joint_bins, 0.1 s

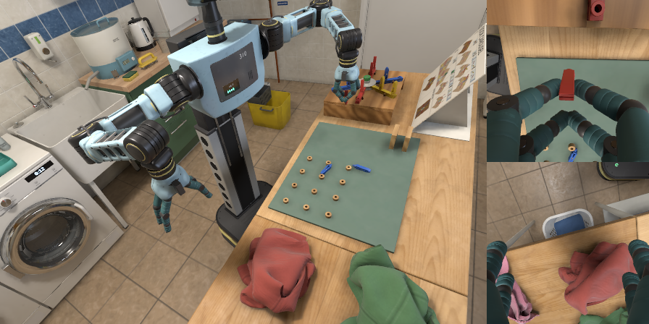R joints -51 84 68 114 -86 107 110, 361 -441 258, 0 0 -100, 0 100 0, 112, tips 19 -66 131, 19 66 131, -19 66 131, -19 -66 131. L joints 86 88 -90 131 -92 87 58, 352 325 162, 0 0 -100, 96 28 0, 5, tips 18 10 129, 19 -11 130, -19 -4 131, -19 5 130. Torso joints 730. Base. Camera 840 -543 776, -62 40 -68, 68 71 -19

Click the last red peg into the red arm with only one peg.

128 128 128 128 128 128 128 255 128 128 128 128 128 128 128 128 128 128 128 128 128 134 128 122 128 128 116 0 128 128 128 128 128 128 128 128 128 128 128 128 128 128 128 128
